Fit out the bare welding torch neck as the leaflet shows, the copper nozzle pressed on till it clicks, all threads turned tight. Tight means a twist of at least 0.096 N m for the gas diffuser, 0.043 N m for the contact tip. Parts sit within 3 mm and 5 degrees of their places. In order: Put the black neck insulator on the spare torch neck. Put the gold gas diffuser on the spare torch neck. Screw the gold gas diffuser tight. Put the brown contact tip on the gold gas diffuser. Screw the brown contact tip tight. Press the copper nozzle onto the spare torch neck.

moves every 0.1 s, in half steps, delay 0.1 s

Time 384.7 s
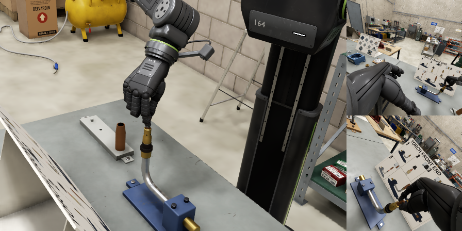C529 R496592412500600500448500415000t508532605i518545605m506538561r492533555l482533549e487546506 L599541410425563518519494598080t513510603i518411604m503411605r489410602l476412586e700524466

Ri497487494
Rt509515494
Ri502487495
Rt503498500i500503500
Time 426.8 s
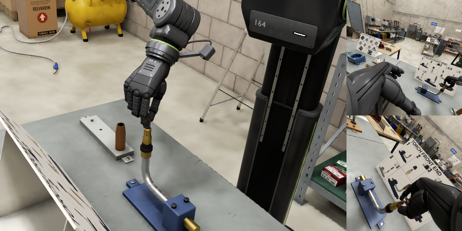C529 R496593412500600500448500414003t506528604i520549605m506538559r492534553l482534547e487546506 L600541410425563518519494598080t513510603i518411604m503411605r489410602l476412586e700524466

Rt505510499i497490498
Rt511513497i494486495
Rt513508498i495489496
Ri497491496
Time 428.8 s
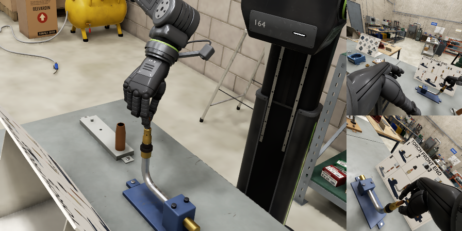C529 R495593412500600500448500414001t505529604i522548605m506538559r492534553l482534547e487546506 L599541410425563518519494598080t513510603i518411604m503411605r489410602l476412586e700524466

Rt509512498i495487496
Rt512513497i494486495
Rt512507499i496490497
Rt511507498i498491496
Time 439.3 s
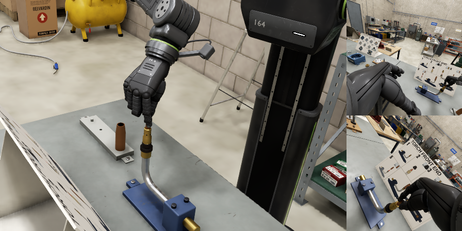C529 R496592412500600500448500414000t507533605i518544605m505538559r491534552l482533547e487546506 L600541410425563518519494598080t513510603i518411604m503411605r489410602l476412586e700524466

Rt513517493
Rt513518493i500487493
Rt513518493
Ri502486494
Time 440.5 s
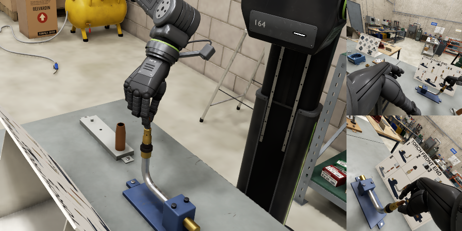C529 R496592412500600500448500414003t507529605i521550605m505538559r491534553l482533547e487546506 L600541409425563518519494598080t513510603i518411604m503411605r489410602l476412586e700524466

Rt506511499i497490498
Rt513514497i494485495
Rt515509498i495489496
hold
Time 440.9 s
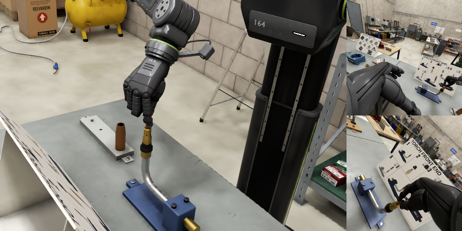C529 R496592412500600500448500414000t507536605i521543605m505538559r491534553l482533547e487546506 L599540410425563518519494598080t513510603i518411604m503411605r489410602l476412586e700524466

Rt513509497i496490495
Rt513511496i497489494
Rt513513495i497488494
Rt513514494i498487493
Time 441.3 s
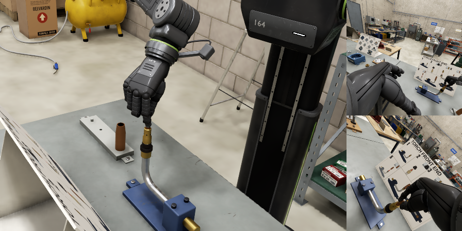C529 R496592412500600500448500414000t507535604i516545605m505538559r491534553l482533547e487546506 L599541410425563518519494598080t513510603i518411604m503411605r489410602l476412586e700524466

Rt513515493
Rt511516493
Ri503485494
Rt503513495
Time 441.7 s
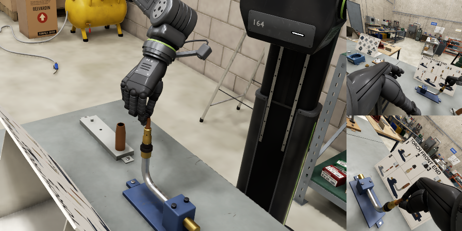C529 R494593413500600500448500415000t512536604i514544604m505538559r491534553l482533547e486546506 L599540410425563518519494598080t513510603i518411604m503411605r489410602l476412586e700524466

Rt503506497i501492496
Rt504496500i500502499
Rt505490501i499507500
Ri499507501
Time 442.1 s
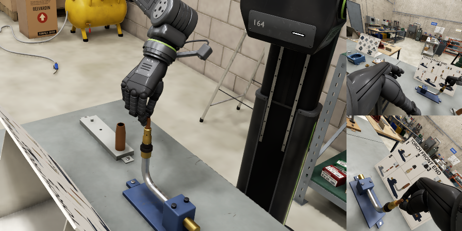C529 R495593412500600500448500414000t511532604i514548604m505538559r491534553l482533547e487546506 L599540410425563518519494598080t513510603i518411604m503411605r489410602l476412586e700524466

Rt503495501i500505501
Ri501502500
Rt498500500i502501500
Rt500501500i499500500
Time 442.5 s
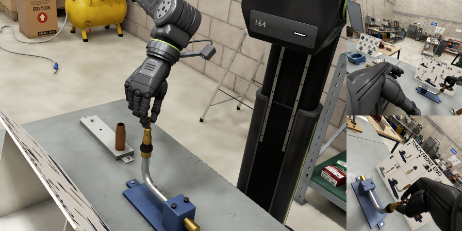C529 R496592412500600500448500414006t514527605i514552605m505538559r491534553l482533547e487546506 L600541410425563518519494598080t513510603i518411604m503411605r489410602l476412586e700524466

Rt499500500i499500501m500500501r500500501l500500501
Rm500499503r500500502l501499502
Rt499499500i499500500
R501486504498500501500t499493500i499506500l500500502
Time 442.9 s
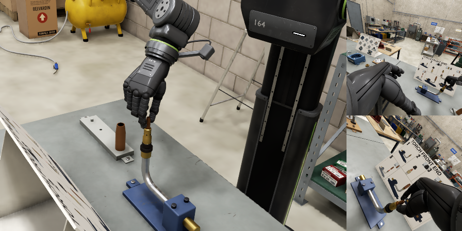C529 R496592412500600500448500414005t513527605i513552606m505537561r491534554l482532549e487546506 L599541410425563518519494598080t513510603i518411604m503411605r489410602l476412586e700524466

R499466504495500503500t500488500i500512500m500500501
R497452510488500507500t500484500i500516500
R495446517477500514500t500482500i500517500
R493458531469500520500t500482500i500518500
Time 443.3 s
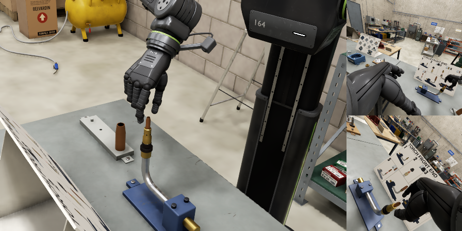C529 R495586413497600495448494415029t512511605i513568606m505537562r491534555l482533550e485543508 L599541410425563518519494598080t513510603i518411604m503411605r489410602l476412586e700524466

R487472544462500522500r500499501
R482492555460500524500
R477510564460500522500
R473528578468500518500
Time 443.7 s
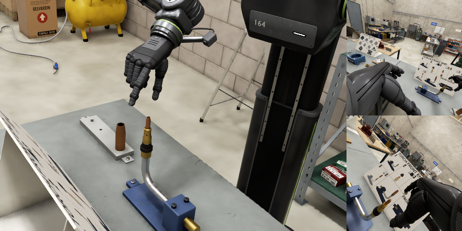C529 R492583419483595473451469419048t512498605i513581606m505537562r492533556l482533550e478545519 L599540410425563518519494598080t513510603i518411604m503411605r489410602l476412586e700524466

R465544592480500511500
R459558605
R454564609
R456562602507500496500
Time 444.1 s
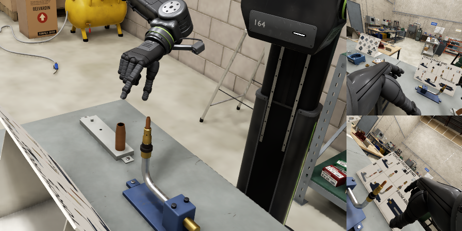C529 R486591434479591465453459422048t513498605i513581606m505537562r492533556l482533550e472551536 L599541410425563518519494598080t513510603i518411604m503411605r489410602l476412586e700524466

R460556586520500489500
R468548566530500482500
R475544549538500478500
R479542536540500476500
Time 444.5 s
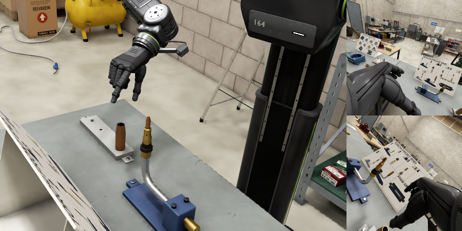C529 R481599446484595474451470418048t513498605i513581606m505537562r492533556l482533550e470552545 L599540410425563518519494598080t513510603i518411604m503411605r489410602l476412586e700524466

R484544527540500476500
R489546518533500478500
R495548511525500484500
R498538506
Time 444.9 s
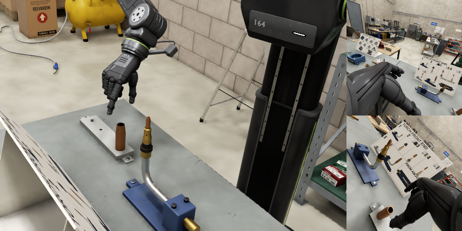C529 R479607450497600495448494415048t513498605i513581606m505537562r492533556l482533550e470549545 L599540410425563518519494598080t513510603i518411604m503411605r489410602l476412586e700524466

R501522504507500496500
R501508502
hold
hold
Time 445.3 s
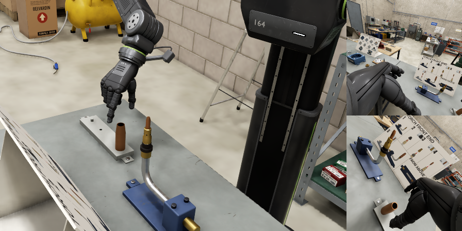C529 R479611451500600500448500414048t513498605i513581606m505537562r492533556l482533550e470550543 L599540410425563518519494598080t513510603i518411604m503411605r489410602l476412586e700524466

hold
hold
hold
R500498500
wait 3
R501500502
Rt500499500i501501500m500500505
Rt500496499i503504499m499505521
Rt500493499i506507499m499526538
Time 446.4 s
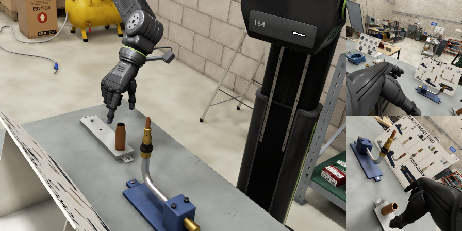C529 R479611451500600500448500414050t512497605i514582606m505537570r492533556l482533550e470551542 L599540410425563518519494598080t513510603i518411604m503411605r489410602l476412586e700524466

Rt500493499i506507499m500548536
Rt500495499m501542520
Rm501530505
hold
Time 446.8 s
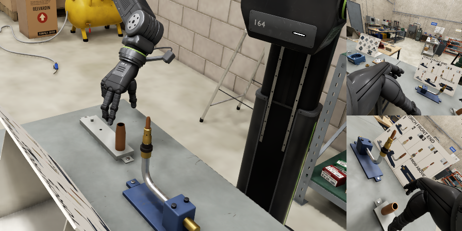C529 R479611451500600500448500414081t512490603i520588605m505584606r492533556l482533550e470551542 L599540410425563518519494598080t513510603i518411604m503411605r489410602l476412586e700524466

hold
R499514502t500503501i500497501m500496500
R499530502t500508501i500491500m500489499
R501546502t500511501i500488500
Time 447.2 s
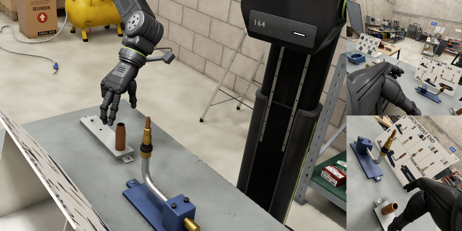C529 R479612451500600500448500414081t512491604i520586605m505586606r492533556l482533550e470551542 L599540410425563518519494598080t513510603i518411604m503411605r489410602l476412586e700524466

R501552504t500512500i500490499m500489499
R501548504t500511500i500490500m500488500
R501538504t500512500i500489500m500488500
R501522502t500507500i500494500m500495500
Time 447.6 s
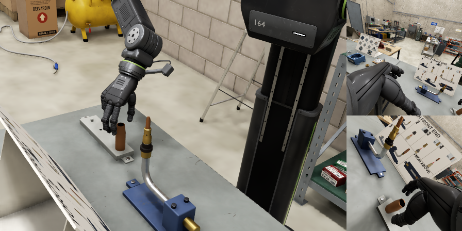C529 R479620451500600500448500414053t512506604i520571605m505571605r492533556l482533550e471554541 L599540410425563518519494598080t513510603i518411604m503411605r489410602l476412586e700524466

R501510502t500505500i500495500m500496500
Rt500499500i501500500m500500501
Rt501510499i500495500m500495500r500500499l501500499
Rt500501500i500499500m500498500l501500500
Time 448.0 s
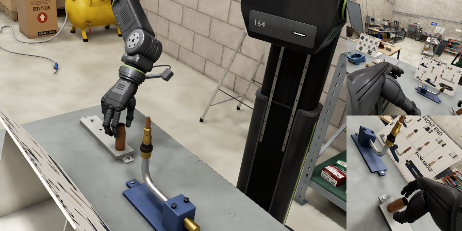C529 R479622451500600500448500414043t512511605i520566605m505567605r492533556l482533550e471556541 L599540410425563518519494598080t513510603i518411604m503411605r489410602l476412586e700524466

Rt501509499i499495500m500495499
Rt500501500i500498500m500498500
Rt500504500i500495500m500495500
Rt499503500i500495500
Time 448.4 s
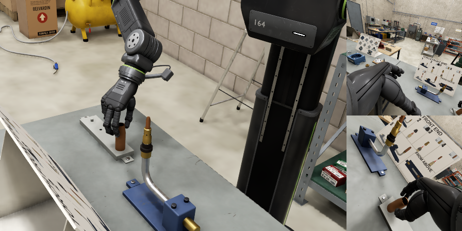C529 R479622451500600500448500414031t513518604i520561605m505561605r492533555l482533550e471556541 L599540410425563518519494598080t513510603i518411604m503411605r489410602l476412586e700524466

Ri500495500m500495500
Rt500503500i500495500m500495500
Rt500503500i500495500m500495500
Rt500503500i500495500m500495500
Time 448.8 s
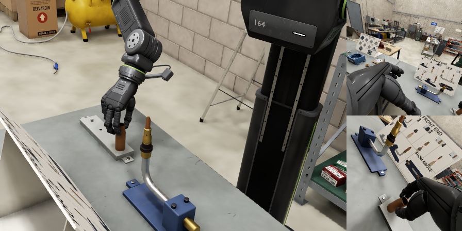C529 R479622451500600500448500414021t513522604i520554605m505555605r492533555l482533550e471556541 L599540410425563518519494598080t513510603i518411604m503411605r489410602l476412586e700524466

Rt500503500i500495500m500495500
Rt500502500i500499500m500499500
Rt501509498i499497499m500497499r500501499l500500499
Rt501515495i499494497m500495497r500500497l500500498
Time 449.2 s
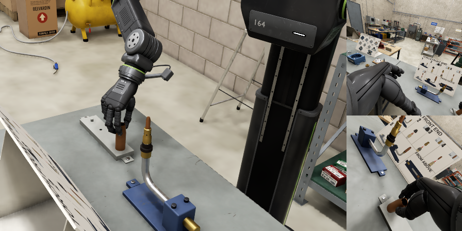C529 R479622451500600500448500414018t513522604i520552606m505553606r492534555l482533550e471556541 L599540410425563518519494598080t513510603i518411604m503411605r489410602l476412586e700524466

Rt502517495i499492497m500493497
R499490502t501517495i499490497m500491496r500500498l501500498
R499470502t501516495r500500498l501500498e498482501
R499444502r500500498e496464501
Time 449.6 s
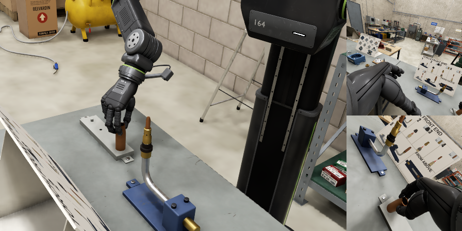C529 R479622451500600500448500414016t513524604i520552605m506553605r492534552l483533547e471556541 L599540410425563518519494598080t513510603i518411604m503411605r489410602l476412586e700524466

R501416502t502516495r500500498l500500498e494454505
R502394501
R502378501r500500498l500500498
R505370491
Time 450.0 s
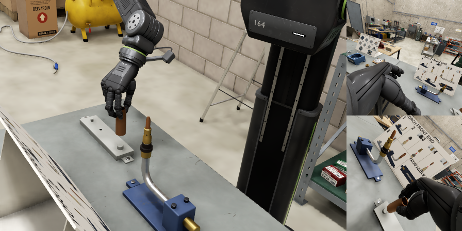C529 R479606451500600500448500415015t512524604i521551605m506553605r492533550l482533545e470547543 L599540410425563518519494598080t513510603i518411604m503411605r489410602l476412586e700525466

R511370476
R522378452
R533392430t503516495r500501499l500501499
R542408412
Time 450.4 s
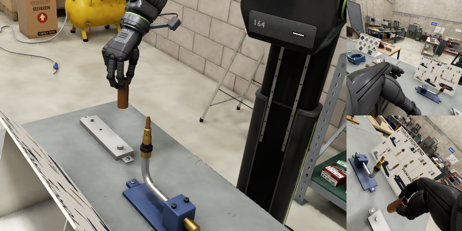C529 R481586444500600500448500414015t512524604i521551605m506553605r492533549l482533544e471539537 L599540410425563518519494598080t513510603i518411604m503411605r489410602l476412586e700525466

R548422399
R550432394
R550436392r500501499l500501499e559458390
R549448396e568452397
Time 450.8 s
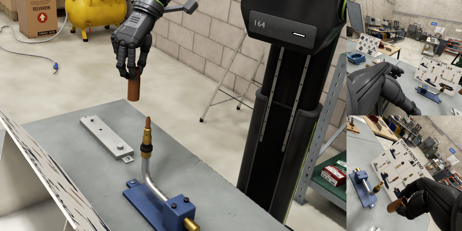C529 R489575427500600501448501414015t513524604i521551605m506553605r492534548l482534543e478533520 L599541410425563518519494598080t513510603i518411604m503411605r489410602l476412586e700524466

R545462403
R537486423
R522512452t503516495r499501499
R511524478
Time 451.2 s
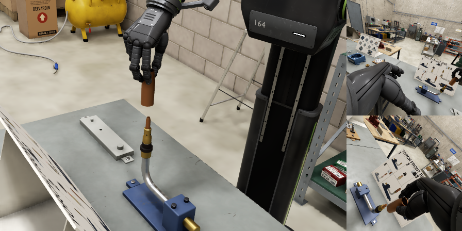C529 R495570414500600501448501414015t513524604i521551605m506553605r492535547l482535543e487529509 L600541410425563518519494598080t513510603i518411604m503411605r489410602l476412586e700524466

hold
hold
R499502504
hold
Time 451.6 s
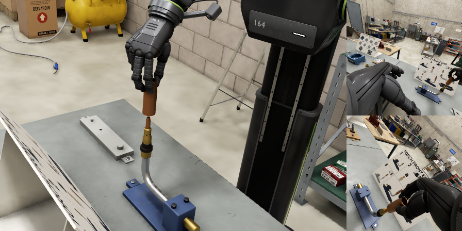C529 R496574412500600500448500414015t513524604i521551605m506553605r491536547l482535542e489530506 L599540410425563518519494598080t513510603i518411604m503411605r489410602l476412586e700524466

hold
hold
R499502504
R497506503499500498500
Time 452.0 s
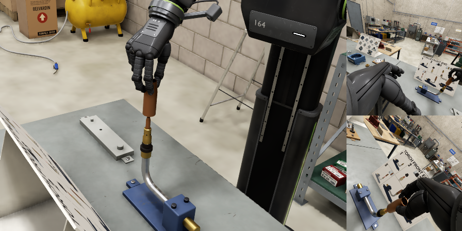C529 R496574412500600500448500414015t513524604i521551605m506553605r491536547l482535542e488530506 L600541410425563518519494598080t513510603i518411604m503411605r489410602l476412586e700524466

R499512504
R499514504
R499514504
R499514504
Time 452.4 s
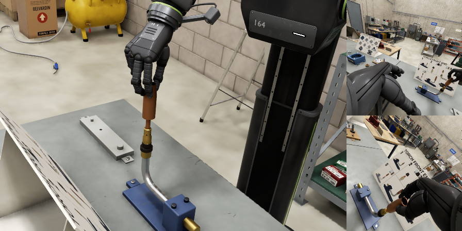C529 R496576412501600500448500414015t513524604i521551605m506553605r491536547l482535542e488531506 L599541410425563518519494598080t513510603i518411604m503411605r489410602l476412586e700524466

R501514502
R501514504
R501512502
R499512504
